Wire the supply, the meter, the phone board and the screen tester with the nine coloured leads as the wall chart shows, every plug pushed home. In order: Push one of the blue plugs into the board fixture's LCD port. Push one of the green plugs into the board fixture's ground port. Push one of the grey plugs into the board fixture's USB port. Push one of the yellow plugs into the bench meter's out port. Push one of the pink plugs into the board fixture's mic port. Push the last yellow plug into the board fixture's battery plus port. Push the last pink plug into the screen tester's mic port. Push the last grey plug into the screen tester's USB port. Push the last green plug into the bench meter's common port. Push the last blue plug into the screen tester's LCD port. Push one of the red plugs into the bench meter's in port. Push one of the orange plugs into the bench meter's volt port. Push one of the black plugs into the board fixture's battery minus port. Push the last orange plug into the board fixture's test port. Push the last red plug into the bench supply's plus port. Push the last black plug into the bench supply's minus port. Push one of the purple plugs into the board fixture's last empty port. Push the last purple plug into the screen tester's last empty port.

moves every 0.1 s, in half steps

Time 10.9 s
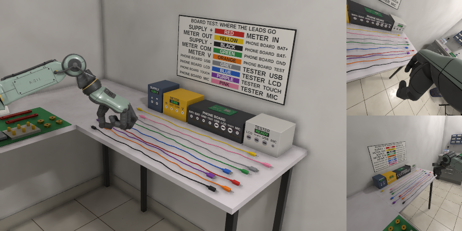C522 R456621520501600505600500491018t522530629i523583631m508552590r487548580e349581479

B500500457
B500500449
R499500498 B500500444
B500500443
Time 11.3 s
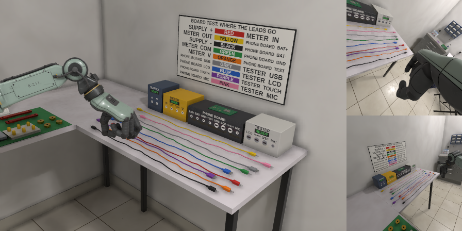C522 R461621502501600505597500477018t522530629i523583631m508552590r487548580e349581478

B500500446
B500500452
B500500462
B500500473
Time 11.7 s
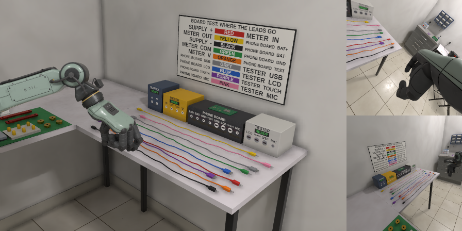C522 R464621484502600505593500463018t522530629i523583631m508552590r487548580e349581477

R501500502 B500500486
R500500504 B502500497
B508500503
B515500506
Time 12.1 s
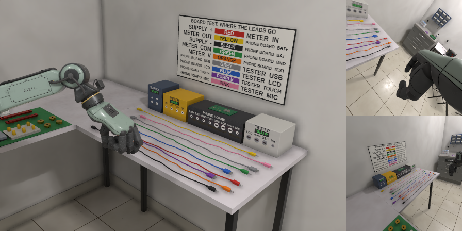C522 R465621482503600505592500460018t522530629i523583631m508552590r487548580e351581477

B522500508
B530500511
B537501513
B542501515
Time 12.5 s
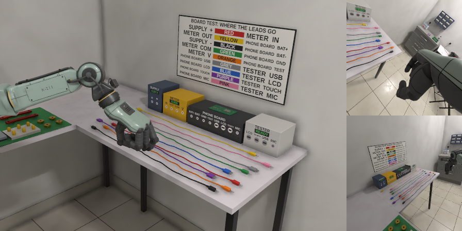C522 R477621488502600505593500463018t522530629i523583631m508552590r487548580e363581479

B547501514
B552501516
B556501518
B559501519
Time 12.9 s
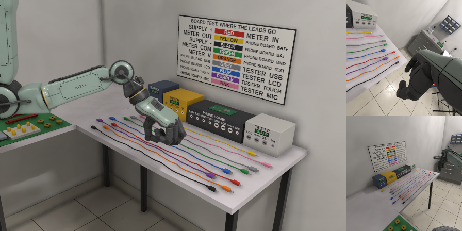C522 R499621498502600505595500468018t522530629i523583631m508552590r487548580e385581484

B561501520
B562501521
B562501520
B562501520
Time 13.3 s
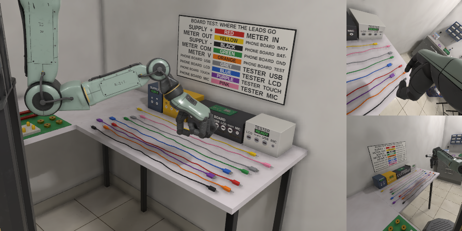C522 R525621513501600505597500474018t522530629i523583631m508552590r487548580e412581491

B560501520
B557501519
B553501518
R497498499 B550501516
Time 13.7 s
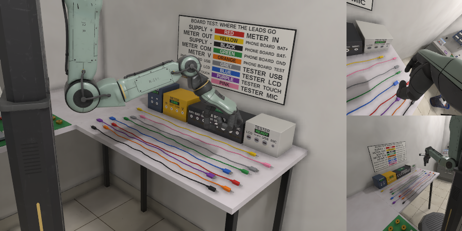C522 R548621528501600505598500480018t522530629i523583631m508552590r487548580e436581499

B545501514
B539501512
B532501510
B525500507
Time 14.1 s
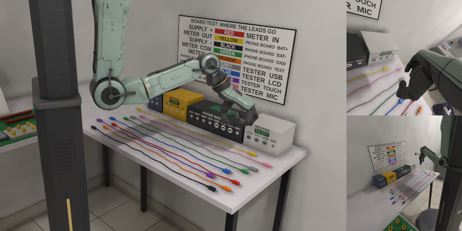C522 R563621539501600505599500484018t522530629i523583631m508552590r487548580e453581506

B518500504
B510500504
hold
hold
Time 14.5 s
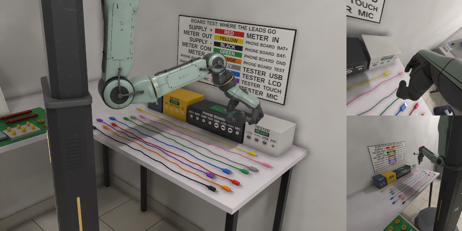C522 R567621542501600505599500485018t522530629i523583631m508552590r487548580e457581508

R492504497500510500500 B500500500
R490512493500524500500
R486520489501536502500
R481526487503546501500
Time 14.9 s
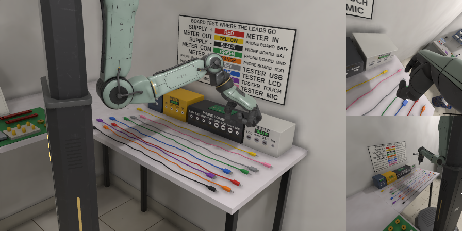C522 R565624540501600506595501469018t522530629i523583631m508552590r487548580e457581507

R476526486503550501500
R474524485501550502500
R476522486503550501500
R478524486503550501500
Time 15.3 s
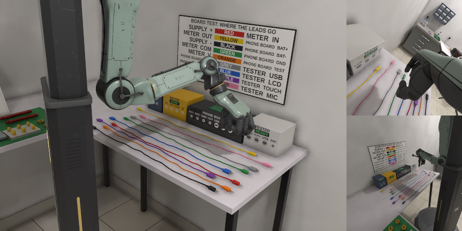C522 R560629537504600507576502435018t522530629i523583631m508552590r487548580e458581506

R478524486503550501500
R478522486502550499500
R478520486502550499500
R476518486503550501500
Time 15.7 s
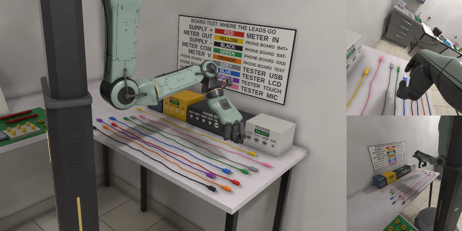C522 R555634533508599507546503411018t522530629i523583631m508552590r487548580e461581507

R476522485504550500500
R478524486504550498500
R478526486502550499500
R479530487501550502500
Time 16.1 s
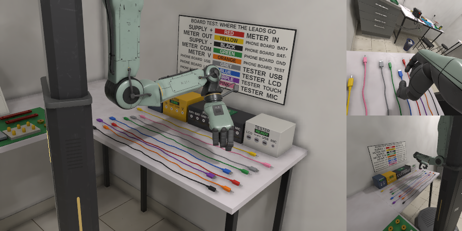C522 R550639530512599506508505400018t522530629i523583631m508552590r487548580e464581509

R480534489499550503500
R483534490499548503500
R483530492497540503500
R487526495497532503500
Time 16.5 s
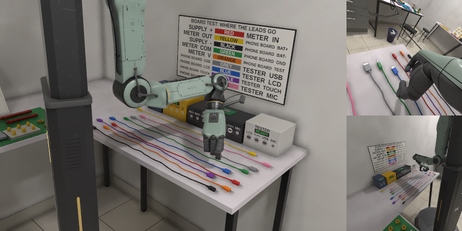C522 R546647528512599501473504404018t522530629i523583631m508552590r487548580e470581513

R492520497499524503500
R494514496499516503500
R497508497501508502500
R500502500500504500500
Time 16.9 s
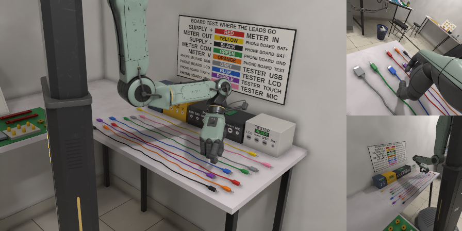C522 R544650527511599499460503408018t522530629i523583631m508552590r487548580e473581515

hold
hold
hold
R509514491497512503500t500502500i500496500
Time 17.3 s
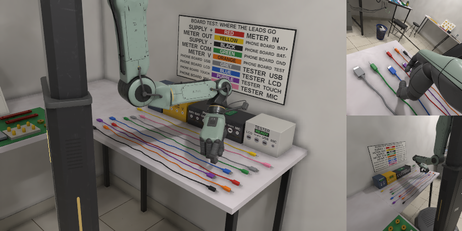C522 R544650527511599498458502409018t522530629i523582631m508552590r487548580e473581515

R519528483497524508500t500504500i501494500
R520532482495526509500
R514528487495526509500t500503500i501494500
R506522493498516505500i500495500
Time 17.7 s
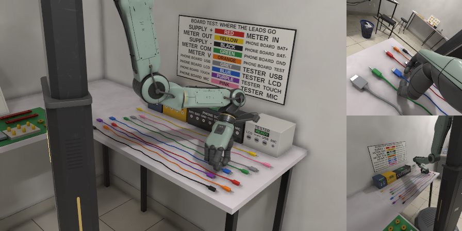C522 R548657523503600493441496419010t522535629i524575631m508552590r487548580e484580519

R502514499t500502500i500494500
R500508500t500503500i501494500
Rt500504499i501494499
R500502500t500504500i501494500
